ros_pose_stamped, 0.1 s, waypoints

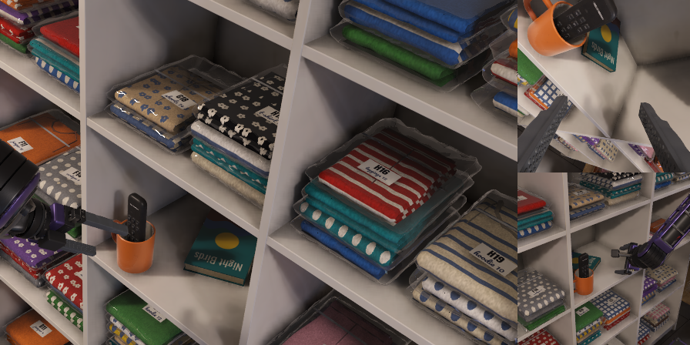R 491 36 190, 77 -30 -56, 33 -58 75, 80. Camera -165 -727 1094, 67 46 -58, 64 -76 13
pose: {position: {x: 0.4911, y: 0.0357, z: 0.1897}, orientation: {x: 0.819, y: 0.332, z: 0.342, w: 0.319}}
gripper: {position: 0.0800}

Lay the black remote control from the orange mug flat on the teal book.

pose: {position: {x: 0.5026, y: 0.0503, z: 0.1744}, orientation: {x: 0.716, y: 0.519, z: 0.292, w: 0.364}}
